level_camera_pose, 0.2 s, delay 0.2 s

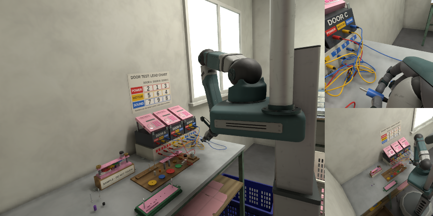R 214 429 1048, -61 74 29, 61 20 76, 0, tips 18 36 106, 20 58 108, 6 45 62. Camera 527, -2 18 98, 99 10 0
R554607512439574529561520576000t500500500i500500500m500500500

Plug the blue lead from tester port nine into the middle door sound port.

R549603529437573527565530569000t502516491i501484489
